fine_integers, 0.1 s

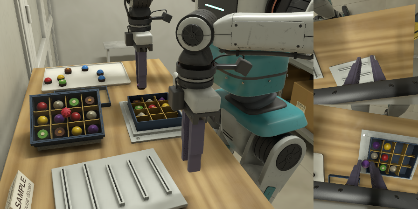R 338 -92 82, 0 -1 -100, 15 99 -1, 26. L 385 339 87, 0 0 -100, 16 99 0, 28. Base. Camera 647 807 475, -33 -83 -45, -93 37 0
33751,-9158,8199,-2416,-31294,171,2599,38531,33894,8660,2446,31301,70,2787,0,0,0

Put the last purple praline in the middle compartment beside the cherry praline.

33730,-3697,8158,-2408,-31310,11,2437,38531,33890,8669,2445,31286,37,2787,-18,0,-2
